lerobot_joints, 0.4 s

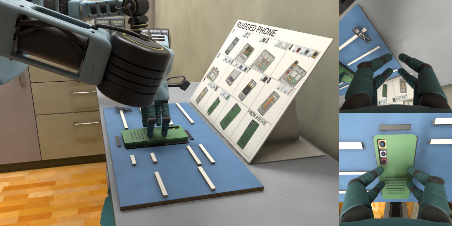R joints 69 17 -85 96 -110 90 -13, 418 2 45, 0 0 -100, 1 -100 0, 48, tips 18 -32 131, 19 32 131, -19 32 131, -19 -32 131. L joints 48 70 -49 116 -103 89 101, 446 296 116, 12 -7 -99, 50 87 -1, 12, tips 19 14 131, 19 -14 131, -19 -14 131, -19 14 131. Torso joints 758. Base. Camera 264 -749 384, 23 90 -36, 97 -24 2
{"right_j1.pos": 69.3, "right_j2.pos": 17.3, "right_j3.pos": -85.0, "right_j4.pos": 95.7, "right_j5.pos": -109.6, "right_j6.pos": 90.3, "right_j7.pos": -12.9, "right_grip.pos": 43, "right_thumb_x.pos": 18.3, "right_thumb_y.pos": -32.0, "right_thumb_z.pos": 130.7, "right_index_x.pos": 18.6, "right_index_y.pos": 32.4, "right_index_z.pos": 131.0, "right_middle_x.pos": -18.6, "right_middle_y.pos": 32.5, "right_middle_z.pos": 131.0, "right_ring_x.pos": -18.6, "right_ring_y.pos": -32.5, "right_ring_z.pos": 131.0, "left_j1.pos": 48.4, "left_j2.pos": 69.8, "left_j3.pos": -48.8, "left_j4.pos": 115.9, "left_j5.pos": -102.7, "left_j6.pos": 88.9, "left_j7.pos": 100.6, "left_grip.pos": 11, "left_thumb_x.pos": 18.7, "left_thumb_y.pos": 13.8, "left_thumb_z.pos": 131.2, "left_index_x.pos": 18.6, "left_index_y.pos": -14.1, "left_index_z.pos": 131.1, "left_middle_x.pos": -18.6, "left_middle_y.pos": -13.7, "left_middle_z.pos": 131.1, "left_ring_x.pos": -18.6, "left_ring_y.pos": 13.9, "left_ring_z.pos": 131.0, "t1.pos": 757.6, "forward.pos": 0.0, "left.pos": 0.0, "turn_left.pos": 0.0}

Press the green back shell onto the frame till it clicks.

{"right_j1.pos": 69.0, "right_j2.pos": 17.3, "right_j3.pos": -85.4, "right_j4.pos": 95.3, "right_j5.pos": -110.0, "right_j6.pos": 89.8, "right_j7.pos": -13.1, "right_grip.pos": 45, "right_thumb_x.pos": 18.3, "right_thumb_y.pos": -33.3, "right_thumb_z.pos": 130.5, "right_index_x.pos": 18.6, "right_index_y.pos": 32.9, "right_index_z.pos": 131.8, "right_middle_x.pos": -18.6, "right_middle_y.pos": 33.2, "right_middle_z.pos": 131.9, "right_ring_x.pos": -18.6, "right_ring_y.pos": -32.9, "right_ring_z.pos": 131.8, "left_j1.pos": 48.4, "left_j2.pos": 69.8, "left_j3.pos": -48.8, "left_j4.pos": 115.9, "left_j5.pos": -102.7, "left_j6.pos": 88.9, "left_j7.pos": 100.6, "left_grip.pos": 11, "left_thumb_x.pos": 18.8, "left_thumb_y.pos": 14.0, "left_thumb_z.pos": 131.3, "left_index_x.pos": 18.6, "left_index_y.pos": -14.4, "left_index_z.pos": 131.2, "left_middle_x.pos": -18.6, "left_middle_y.pos": -13.8, "left_middle_z.pos": 131.1, "left_ring_x.pos": -18.6, "left_ring_y.pos": 14.4, "left_ring_z.pos": 131.3, "t1.pos": 757.6, "forward.pos": -0.1, "left.pos": 0.1, "turn_left.pos": 0.0}
